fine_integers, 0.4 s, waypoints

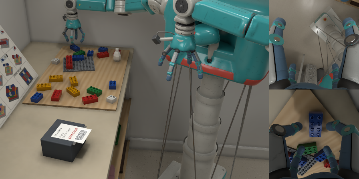R 3 -829 872, 0 1 -100, -52 86 1, 64, tips 0 -39 123, 39 0 123, 0 39 123, -38 0 123. L 354 -7 1090, 0 0 -100, 0 -100 0, 126, tips 0 73 123, 73 0 123, 0 -73 123, -73 0 123. Base. Camera 1184 359 1541, -72 -47 -51, -56 83 4
252,-82914,87182,8398,-30261,-134,6382,0,-3857,12265,3879,0,12257,0,3865,12302,-3811,0,12269,35433,-717,108966,-31415,-1,14,12610,0,7273,12312,7277,0,12309,0,-7278,12309,-7280,0,12308,0,0,0

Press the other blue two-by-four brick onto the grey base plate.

-165,-83383,86897,8135,-30330,-164,6411,0,-3882,12269,3821,0,12251,0,3854,12296,-3803,0,12263,35429,-716,108954,-31412,-1,12,12610,0,7273,12312,7277,0,12309,0,-7278,12309,-7280,0,12308,25,0,0
